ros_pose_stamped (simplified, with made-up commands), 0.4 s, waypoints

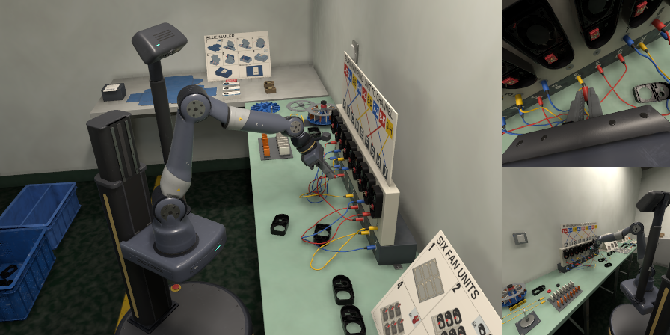R 481 378 142, 54 24 -80, 40 -92 0, 11. Base. Camera 1049 -874 956, -51 70 -49, 83 56 -6
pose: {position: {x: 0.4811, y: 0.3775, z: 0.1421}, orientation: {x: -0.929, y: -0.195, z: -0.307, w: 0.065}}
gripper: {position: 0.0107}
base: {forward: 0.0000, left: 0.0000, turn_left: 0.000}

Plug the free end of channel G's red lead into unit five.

pose: {position: {x: 0.5095, y: 0.4079, z: 0.1263}, orientation: {x: -0.898, y: -0.295, z: -0.310, w: 0.100}}
gripper: {position: 0.0003}
base: {forward: 0.0001, left: 0.0000, turn_left: 0.000}
